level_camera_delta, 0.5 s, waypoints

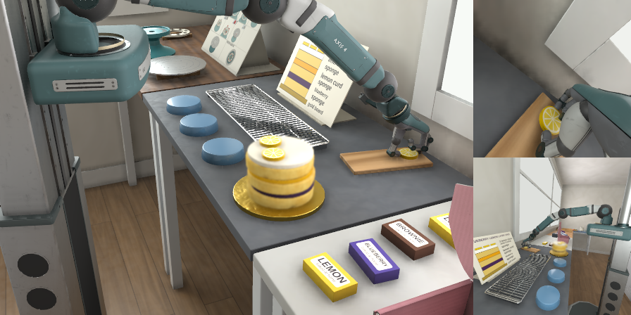R 435 600 1154, 0 100 0, 97 0 23, 29, tips 16 16 107, 16 77 108, 6 43 71. Camera 1469, -1 46 89, 100 1 0

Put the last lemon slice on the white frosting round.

R500477500500500500496t500502499i500497500m500500499
